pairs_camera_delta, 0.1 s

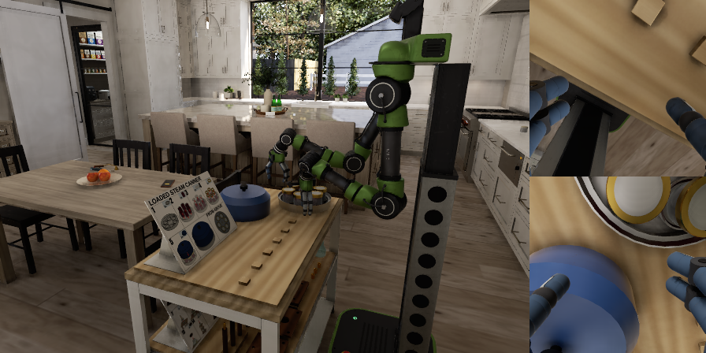R 65 6 1804, 3 96 29, 82 14 -56, 84, tips 0 -51 145, 12 50 146, -12 50 147. L 179 139 1511, 1 96 27, -7 -27 96, 84, tips 0 51 145, 12 -50 146, -12 -50 146. Base. Camera 1516, 0 -96 -29

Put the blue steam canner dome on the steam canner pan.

R: position x=-74 y=-1 z=-25 rotation rx=-0.3 ry=-4.0 rz=-0.6 grip=+1 thumb thumb_x=+0 thumb_y=+0 thumb_z=-1 index index_x=+0 index_y=+0 index_z=+0 middle middle_x=+0 middle_y=+0 middle_z=+0 | L: position x=-2 y=+19 z=-61 rotation rx=+0.0 ry=-8.6 rz=-2.7 grip=+1 thumb thumb_x=+0 thumb_y=+0 thumb_z=+0 index index_x=+0 index_y=-1 index_z=+0 middle middle_x=+0 middle_y=-1 middle_z=+0 | base forward=+0 left=+0 turn_left=+0.0
